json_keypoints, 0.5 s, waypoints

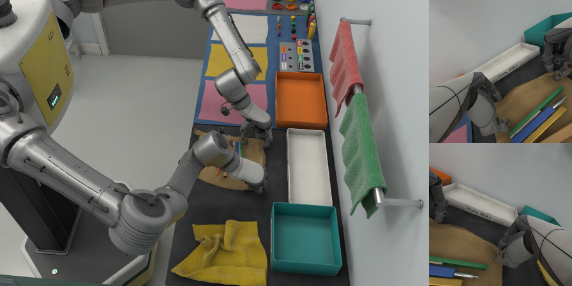R 675 -72 18, 9 15 -98, 97 -23 5, 0, tips 17 40 134, 18 60 135, 7 47 78, -11 44 70. L 677 88 22, -5 -17 -98, -99 12 3, 28, tips 14 -20 134, 17 -81 135, 7 -47 80, -11 -44 71. Base. Camera 608 -766 1036, -5 64 -77, 100 7 0
{"right": {"points": [664.4, -90.3, 135.9, 665.3, -69.6, 17.3, 684.7, -74.2, 18.4], "thumb": [16.8, 40.3, 134.3], "index": [17.8, 60.1, 135.1], "middle": [6.9, 47.3, 78.4], "ring": [-10.8, 43.5, 70.0]}, "left": {"points": [683.0, 108.7, 140.4, 653.6, 91.1, 22.9, 701.4, 85.2, 21.7], "thumb": [13.5, -19.8, 133.9], "index": [16.6, -81.3, 135.3], "middle": [6.6, -47.1, 80.1], "ring": [-10.7, -43.7, 71.4]}, "base": [0.0, 0.0, 0.000]}

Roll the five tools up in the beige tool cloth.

{"right": {"points": [664.4, -90.3, 135.8, 665.3, -69.6, 17.2, 684.8, -74.1, 18.2], "thumb": [17.1, 40.4, 134.3], "middle": [6.9, 47.4, 77.9], "ring": [-10.8, 43.5, 70.1]}, "left": {"points": [683.6, 108.9, 134.7, 654.1, 91.4, 17.2, 702.2, 85.5, 16.0], "thumb": [13.8, -19.5, 133.9], "index": [16.6, -81.4, 135.3], "middle": [6.6, -47.1, 80.2], "ring": [-10.7, -43.9, 71.6]}, "base": [0.0, -0.1, 0.000]}
